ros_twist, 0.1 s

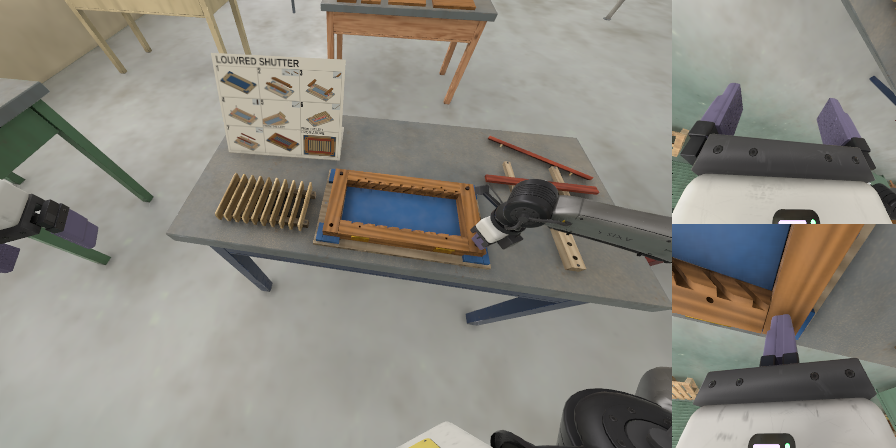R 327 -475 52, 0 0 -100, 1 -100 0, 0. L 501 322 289, 0 0 -100, 0 -100 0, 94. Base. Head -21 60. Camera 223 -25 588, 47 -18 -86, -36 -93 0

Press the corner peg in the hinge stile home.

right_twist: {linear: {x: 0.000, y: 0.000, z: 0.040}, angular: {x: 0.00, y: 0.00, z: 0.00}}
right_gripper: {position: 0.000}
left_twist: {linear: {x: 0.000, y: 0.000, z: 0.000}, angular: {x: 0.00, y: 0.00, z: 0.00}}
left_gripper: {position: 0.094}
cmd_vel: {linear: {x: 0.000, y: 0.000}, angular: {z: 0.00}}
head: {pan: 0.00, tilt: 0.00}
